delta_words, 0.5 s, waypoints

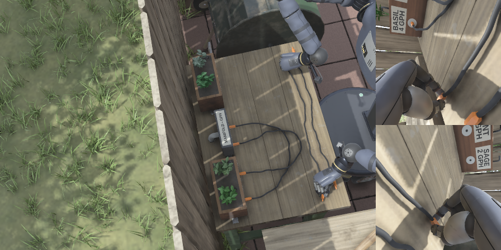R 172 1873 1064, -12 82 56, -97 2 -24, 0, tips 12 38 124, 16 57 126, 7 45 63, -10 42 57, -22 41 52. L 271 1873 456, 2 79 -61, 100 3 7, 0, tips 10 -38 124, 17 -57 126, 6 -45 63, -10 -41 57, -22 -41 51. Base. Camera 1894, -14 91 39, 99 15 0

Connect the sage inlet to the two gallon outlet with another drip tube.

R left 28 up 23 near 1 tipnear 6 ccw 16 tipright 11t505515495i503484494m500500499r500501499l500500500 L left 34 up 23 away 37 tipaway 5 cw 15 tipright 3t507487496i502516494m500500500r500499499l500500500 B500500500
